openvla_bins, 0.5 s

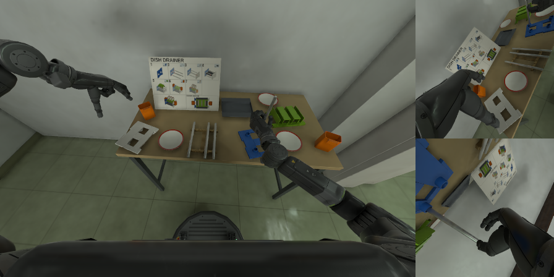R 264 -104 639, 57 -66 48, -82 -44 37, 30, tips 15 25 124, 24 69 125, 7 70 125, -10 40 66, -21 39 60. L -339 -122 507, 0 59 81, -58 66 -48, 96, tips 15 12 123, 23 -106 124, 6 -106 125, -10 -40 70, -21 -38 67. Base. Head 0 52. Camera 629, 0 -59 -81

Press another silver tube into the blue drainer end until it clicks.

131 127 122 115 119 138 80 128 128 128 128 128 128 128 128 128 128 128 128 128 128 128 145 132 144 128 139 143 204 128 118 129 129 142 129 128 139 128 128 128 125 128 128 125 128 128 128 128 128
